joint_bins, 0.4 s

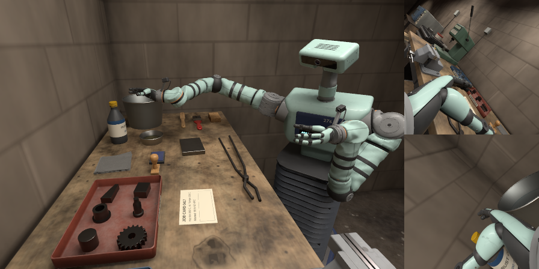R joints 101 104 -91 88 32 -75 -146, 593 -683 250, 92 -38 9, -38 -92 -5, 81, tips 13 -31 89, 18 110 90, 3 111 91. L joints 42 -12 -12 144 36 -98 117, 460 -6 189, 32 -95 3, -95 -32 2, 81, tips 13 10 103, 20 -89 104, 6 -89 105. Torso joints 147. Camera 1140 152 455, -72 -57 -40, -62 78 -1

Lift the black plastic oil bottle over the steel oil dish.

120 143 123 121 145 148 88 255 128 128 128 128 128 128 128 128 128 128 128 128 128 128 128 128 255 128 128 128 128 128 128 128 128 128 128
